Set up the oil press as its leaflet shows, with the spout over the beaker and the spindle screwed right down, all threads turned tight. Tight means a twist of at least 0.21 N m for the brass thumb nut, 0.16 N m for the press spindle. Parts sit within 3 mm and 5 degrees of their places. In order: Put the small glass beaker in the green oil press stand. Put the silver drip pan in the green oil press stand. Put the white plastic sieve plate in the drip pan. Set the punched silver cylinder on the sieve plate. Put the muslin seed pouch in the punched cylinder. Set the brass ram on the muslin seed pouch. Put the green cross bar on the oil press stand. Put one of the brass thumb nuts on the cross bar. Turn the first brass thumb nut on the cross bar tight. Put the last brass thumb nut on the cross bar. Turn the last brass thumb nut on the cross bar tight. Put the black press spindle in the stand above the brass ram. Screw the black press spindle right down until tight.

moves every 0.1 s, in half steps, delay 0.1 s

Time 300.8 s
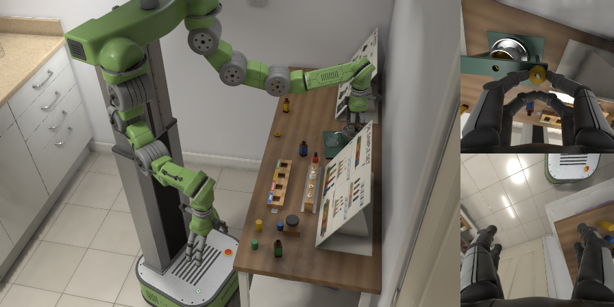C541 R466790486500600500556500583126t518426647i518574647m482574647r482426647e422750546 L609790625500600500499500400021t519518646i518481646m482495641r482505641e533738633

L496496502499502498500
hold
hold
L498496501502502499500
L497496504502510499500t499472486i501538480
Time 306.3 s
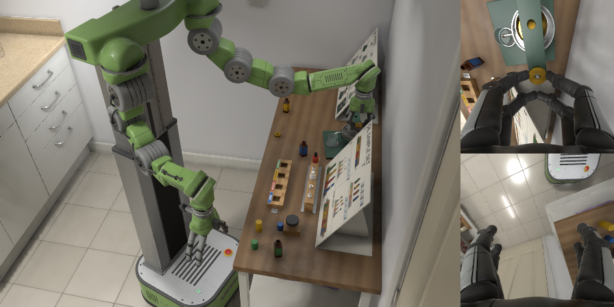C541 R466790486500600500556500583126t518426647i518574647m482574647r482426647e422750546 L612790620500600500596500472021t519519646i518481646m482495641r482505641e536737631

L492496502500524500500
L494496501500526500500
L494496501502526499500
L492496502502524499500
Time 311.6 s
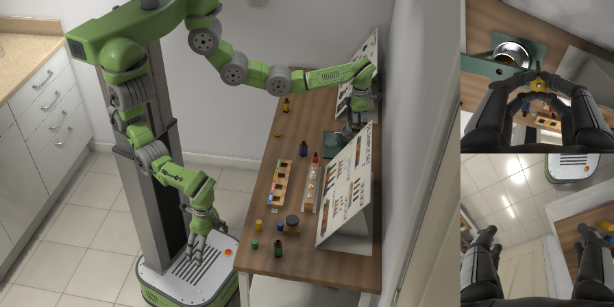C541 R466790486500600500556500583126t518426647i518574647m482574647r482426647e422750546 L610790624501600500508500400003t519511645i518492643m482495642r482505642e533737633

L497498499500500500500m500515491r500484490
hold
Lm500514491r500485491
Lr500486491
Lm500513491
L494498501t500492496i500511495m500506496r500494496
L489498501500498500500t500499500i500501500m500497500r500504500
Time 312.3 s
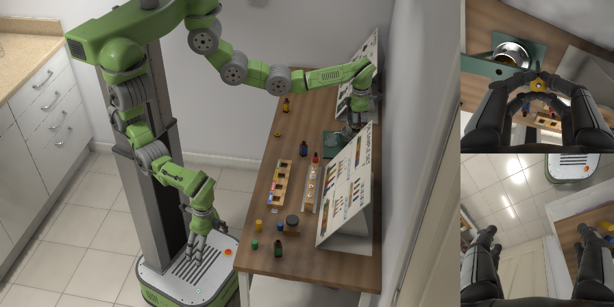C541 R466790486500600500556500583126t518426647i518574647m482574647r482426647e422750546 L610790624501600500508500400004t519511645i518492644m482494641r482505641e533737633

L487498500t500501500i500499500m500495501r500506501
L488500499501498502500t500501500i500499500m500494501r500506501
L488500499t499501499i500498500r500505501
Lt499502500i500498500
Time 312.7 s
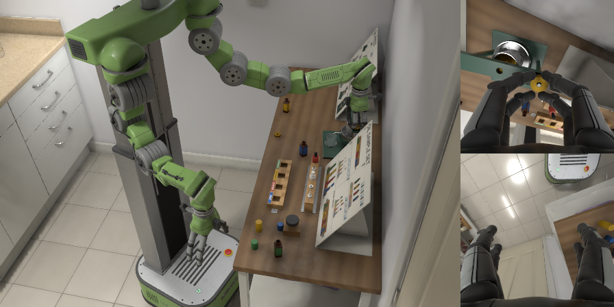C541 R466790486500600500556500583126t518426647i518574647m482574647r482426647e422750546 L610790624501600500509500400009t519514645i518489644m482488642r482511642e533738633

Lt499509500i500489501m500491502r500510502
Lt499514500i500482501m500486503r500515503
Lt499516501i500481502m500486504r500515504
Lt500510501i500490501m500490503
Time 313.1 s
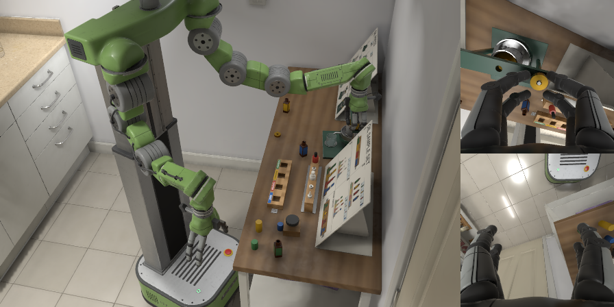C541 R466790486500600500556500583126t518426647i518574647m482574647r482426647e422750546 L609790624500600500509500400042t518530646i518472646m482475645r482525645e532738633

Lt500502501m500494502r500506502
hold
Lt500497500
hold
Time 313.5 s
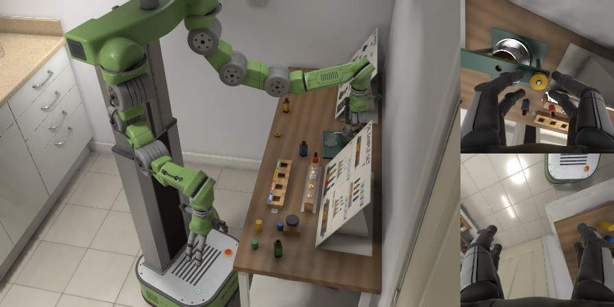C541 R466790486500600500556500583126t518426647i518574647m482574647r482426647e422750545 L609790624500600500509500400043t518529647i518471646m482471647r482529647e532738633

hold
L497472499t500499500i500501500m500502500r500497500
L496446500500498500500t500495499i500507499m500508498r500492498
L489420505500486500500t500499500i500502500m500503499r500497499
L480414510498470501500m500499500r500501500
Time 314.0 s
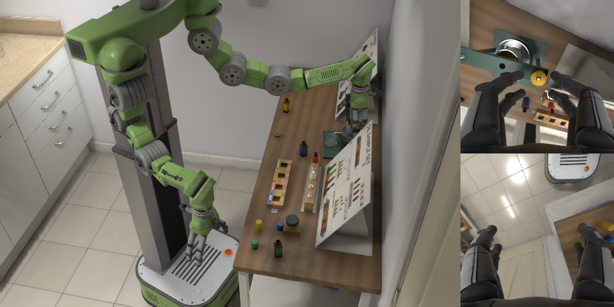C541 R466790486500600500556500583126t518426647i518574647m482574647r482426647e422750546 L608783624500600500511500401037t518527646i518474646m482475646r482525646e533734633

L466448517498446501500i500498501
L454496525501422502500e470520511
L448522530501412502500
L448528530501410502500
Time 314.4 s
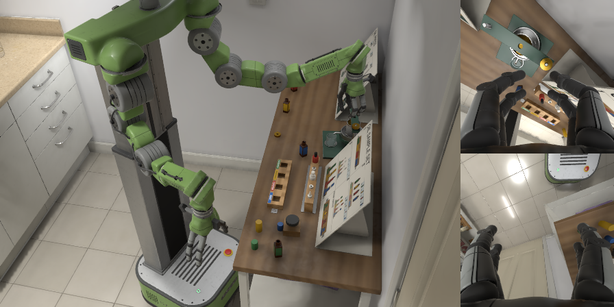C541 R466790486500600500556500583126t518426647i518574647m482574647r482426647e422750546 L600775629501600500560499420039t518528646i518472647m482472646r482527646e526737635

L448530530499410503500
L450528529498410501500
L448528530500408500500
L447528529501408502500
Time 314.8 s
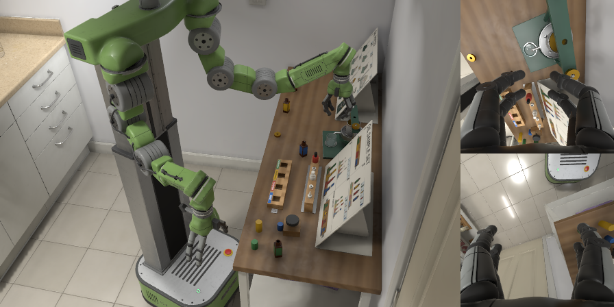C541 R466790486500600500556500583126t518426647i518574647m482574647r482426647e422750545 L589782635501600500597499475039t518528646i518472647m482472646r482527646e517747638

L447528529499410503500
L448528530499412503500
L450528529501412502500
L450526529501410502500
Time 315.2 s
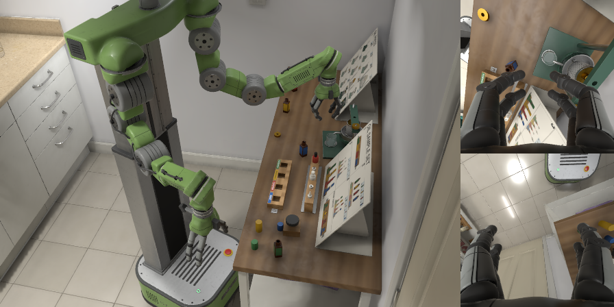C541 R466790486500600500556500583126t518426647i518574647m482574647r482426647e422750545 L578788641501600500592499540039t518528646i518472647m482472646r482527646e506754640

L449528528498410501500
L450528529500412500500
L452528529501414502500
L455524527499420503500
